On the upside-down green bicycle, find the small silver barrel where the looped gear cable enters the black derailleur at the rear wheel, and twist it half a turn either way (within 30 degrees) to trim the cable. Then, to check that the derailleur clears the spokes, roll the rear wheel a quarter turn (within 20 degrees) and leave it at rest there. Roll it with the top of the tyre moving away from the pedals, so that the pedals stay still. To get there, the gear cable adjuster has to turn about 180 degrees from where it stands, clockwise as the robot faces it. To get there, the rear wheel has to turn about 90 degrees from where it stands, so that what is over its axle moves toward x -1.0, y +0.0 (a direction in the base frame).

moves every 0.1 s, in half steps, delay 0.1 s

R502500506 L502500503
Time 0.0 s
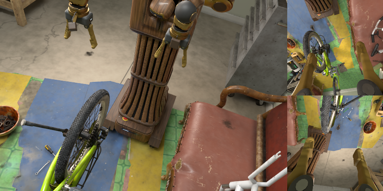C550 R462654437500600500406500533100e486560504 L552658430500600500594500467100e594553476

L498500504501500502500
L488506511505496506500
L470516523511490514500
L445528537518482524500e507544430
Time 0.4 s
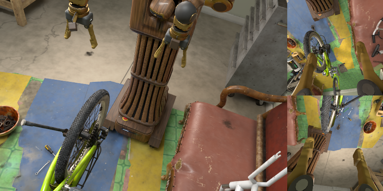C550 R463654437500600500406500533100e486560504 L551659430499600502595502468100e594554475

L422538552528472534500e515556411
R501498502 L400538564538458544500e527572394
L385532570550446552500e537588384
L375516570562432556500e548606375
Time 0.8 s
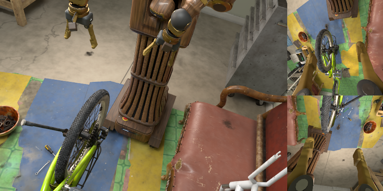C550 R462654437500600500406500533100e486560504 L538665439478596516596524487100e597558466

L371498558574418557500e558626375
L378480538586406553500e569642379
R501498504 L394468506595396548500e579658389
L419460469604388541500e588670405
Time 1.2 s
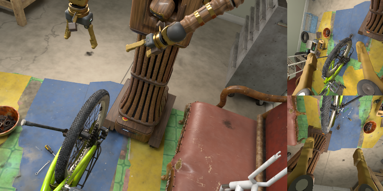C550 R462654437500600500406500533100e486560503 L517666448440573532578545544100e607574449

L451466432612384535500
L486480400617382529500
L521502376620382522500
L555526365619386515500
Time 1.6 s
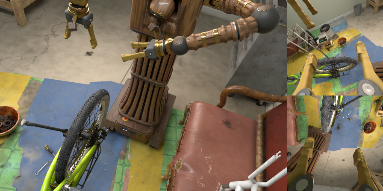C550 R462654437500600500406500533100e485560504 L508661436411542518523507597100e623599436

L587550366616394510500
L608570378609402505500
L618580398600412502500
L618584420588422501500
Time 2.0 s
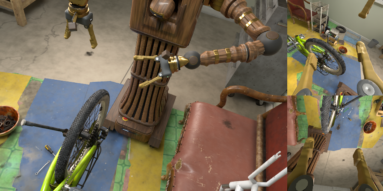C550 R462654437500600500406500533100e485560503 L524670412409537484463441572100e647627439

L612580442576434500500
L599570462560446500500
L579554478544458499500
L553536490529472498500
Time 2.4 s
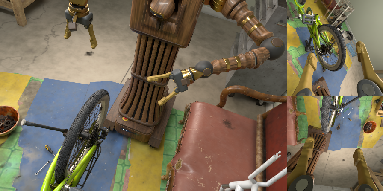C550 R462654437500600500406500533100e485560503 L540681403416545471447422533100e655634445

L529520498517484499500
hold
hold
hold
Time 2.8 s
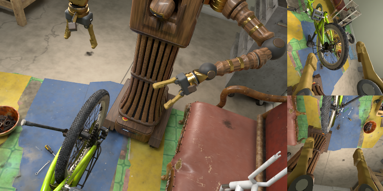C550 R462654437500600500406500533100e485560503 L545684401419549468444420519100e659636448

hold
hold
hold
L497500510
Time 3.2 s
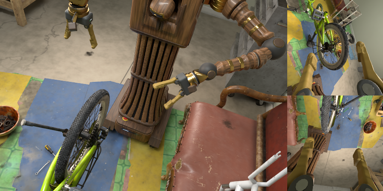C550 R462654437500600500406500533100e485560503 L545684401419549468444420519100e659636448

L498500511
hold
hold
hold
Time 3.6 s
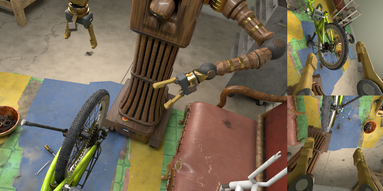C550 R462654437500600500406500533100e485560503 L545684402419549468444420519100e659636448

R477498513 L475514517505500514460
R451498522 L451528525509500528460
R429498529 L433540531513500540460
R423500531 L427542533514500545500
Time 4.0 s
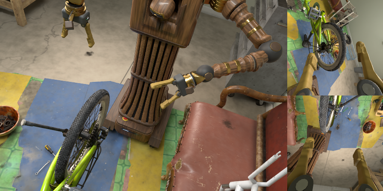C550 R458654439500600500406500533100e484560504 L541687403415543469451415517100e658640448

R423498531 L430542531515500546500
R423498531 L432542529515498546460
R421498532 L431542528515498546460
R426500531 L429542529515498546467
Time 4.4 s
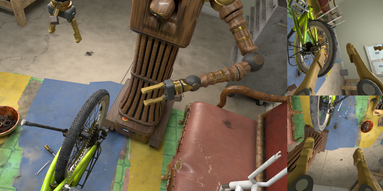C550 R443654444501600500406501533100e474561508 L527695407406519472478403508037e648665453

R447498523 L432540529515498546500
R472498513 L432540529515498546500
L433540528515500546500
L433540528514500545500
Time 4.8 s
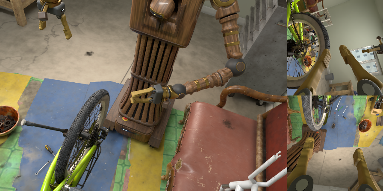C550 R437654446501600500406500533100e470561509 L516702411404496473504400499024e635678457

L433540528516500543500
L438536527514500542500
L457526523510500530500
L478512514
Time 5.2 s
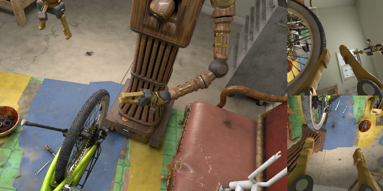C550 R436654446500600500406500533100e470561509 L506708415407478472525404491024e622683460

hold
hold
hold
hold
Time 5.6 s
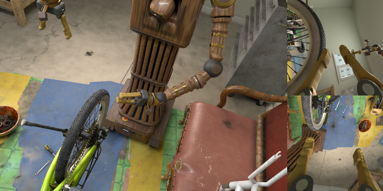C550 R437654446500600500406500533100e470561509 L504709416408474472530405490024e616685462

hold
hold
R502496506 L502496503
R503496508
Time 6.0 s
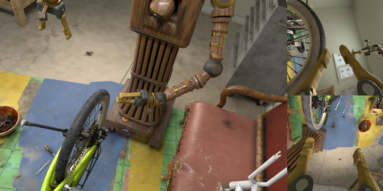C550 R437654446500600500406500533100e470561509 L504709415408474472529405490024e616685462

hold
hold
hold
hold
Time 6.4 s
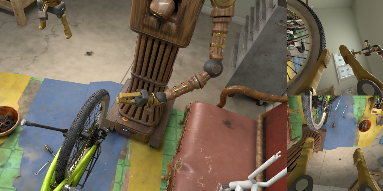C550 R437654447500600500406500533100e470561509 L504709415408474472529405490024e616685461

R501500504 L502498506
R501506504e491538469 L502504506e478502491
R501516504e491548469 L502514506e478512491
R501528504e491558469 L502526503e478524491
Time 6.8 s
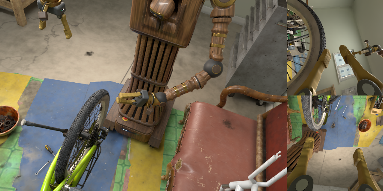C550 R437655447500600500406500533100e470562509 L504710416408474472529405490024e616686461

R502538503e491568469 L502536503e477536493
R502548503e490576470 L502546503e475544494
R502556503e489582468 L501556504e471548495
R501562504e487586467 L501562504e468550494
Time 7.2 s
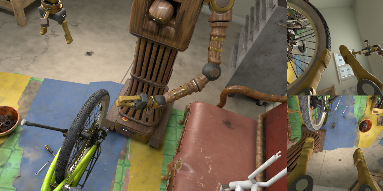C550 R437661447500600500406500533100e470567509 L505716415408474472529405490024e616691461

R501560504e490584467 L501560504e471550495
R501558504e490584467 L502558503e472550493
R500554503e491582469 L502554503e475550494
R500550503e491582472 L501550504e478550494
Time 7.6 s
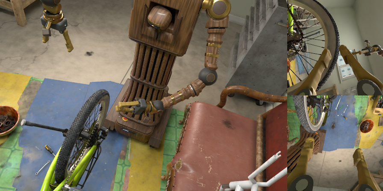C550 R437672447500600500406500533100e470577508 L505727415408474472529405490024e615700461

R500550503e491582472 L501548504e478550494
R502552503e491582472 L501550504e478550494
R502552503e491580472 L502550503e478550494
R502552503e491580472 L501550504e478550494
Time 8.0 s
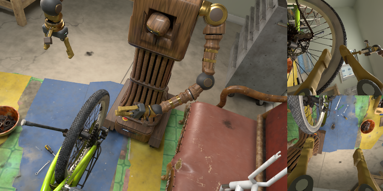C550 R437681447500600500406500533100e470586508 L505736415408474472529405490024e615709461

R501552504e491580472 L501552504e478550494
R501552504e492580473 L501550504e478550494
R501554504e491580472 L502552503e478550494
R501552504e491580472 L502550503e479550496
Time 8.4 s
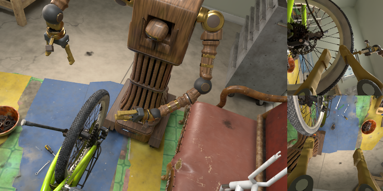C550 R437690447500600500406500533100e470595508 L504745415408474472529405490024e615718461

R502550503e492580473 L501550504e479550496
R502552503e492580473 L501550504e479552496
R502552503e492580473 L501552504e479552496
R501554504e492580473 L502552503e479552496
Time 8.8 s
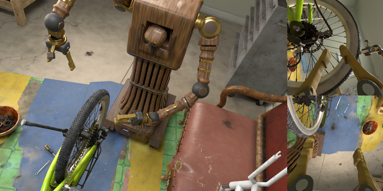C550 R437699447500600500406500533100e470604508 L504753415408474472530405490024e615727461

R500552503e492580473 L502552503e479550496
R500552503e492578473 L501550504e479550496
R501552502e492578473 L500552503e479550496
R502552503e492578473 L500550503e481550495
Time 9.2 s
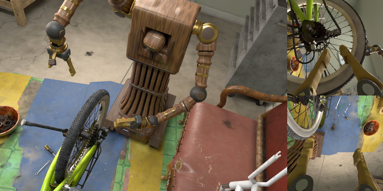C550 R437708447500600500406500533100e470613508 L505763416408474472530405490024e615736461

R502552503e492580473 L502552503e481550495
R501552504e491578474 L502552503e482550496
R501552504e491578474 L502550503e482550496
R501548504e492576476 L501546504e484550495
